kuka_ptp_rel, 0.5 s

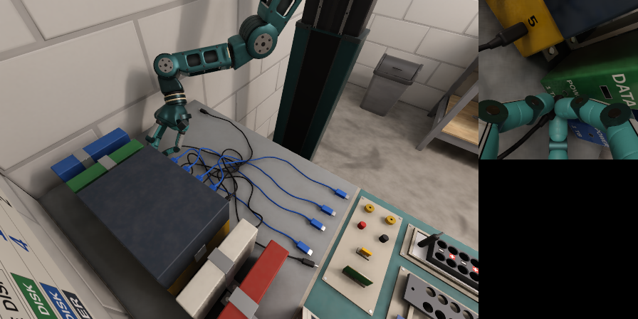R joints 38 24 61 42 -88 5, 568 -201 48, 75 -1 -66, 32 -87 38, 5, tips 0 -13 152, 5 3 148, -12 7 152. Torso joints 752. Base. Camera 779 236 542, -53 -36 -77, -59 81 3

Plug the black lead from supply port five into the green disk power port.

PTP_REL {A1 4.20, A2 -3.55, A3 -5.45, A4 12.76, A5 9.05, A6 -18.31}
GRIP(0.0)
SET_thumb({thumb_x 0.0, thumb_y 8.0, thumb_z -4.4})
SET_index({index_x -7.1, index_y -4.7, index_z -5.4})
SET_middle({middle_x 9.9, middle_y -6.0, middle_z -7.0})
